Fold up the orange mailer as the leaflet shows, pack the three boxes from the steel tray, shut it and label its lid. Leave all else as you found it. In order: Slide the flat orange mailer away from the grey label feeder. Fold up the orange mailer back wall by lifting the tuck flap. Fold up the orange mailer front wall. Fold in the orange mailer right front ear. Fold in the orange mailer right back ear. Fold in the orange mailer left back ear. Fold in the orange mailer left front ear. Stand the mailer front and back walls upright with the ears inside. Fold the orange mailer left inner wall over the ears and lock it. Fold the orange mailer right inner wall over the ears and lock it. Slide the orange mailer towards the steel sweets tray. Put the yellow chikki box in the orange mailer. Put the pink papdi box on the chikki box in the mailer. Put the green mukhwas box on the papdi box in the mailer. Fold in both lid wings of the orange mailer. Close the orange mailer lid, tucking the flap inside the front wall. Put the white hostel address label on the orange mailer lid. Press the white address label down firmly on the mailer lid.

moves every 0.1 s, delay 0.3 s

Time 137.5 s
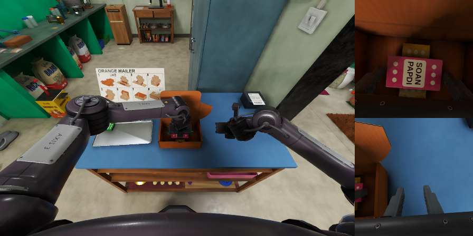C550 R553633350502580560600498498035e613585266 L499657357500595530600501500110e435565311 E500550

L454491498500500500497
L449496498
L448497498
L448497497
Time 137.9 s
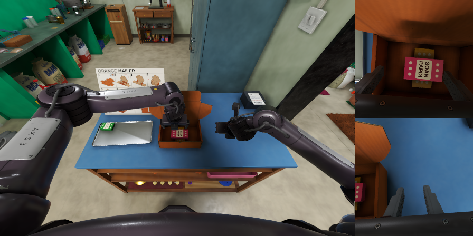C550 R552633350502580560600498498035e613585266 L490643357500595530600501500110e424556311 E500550

L449499497500500500497e461494480
L449501497
L449501496500500500497
L448501497
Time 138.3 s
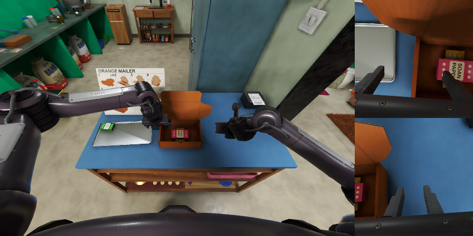C550 R553633350502580560600498498035e614585265 L468642356500595531600500499107e405555304 E500550

L449502498
L450502502500499500500e478496477
L451502508
L452501514501498500500
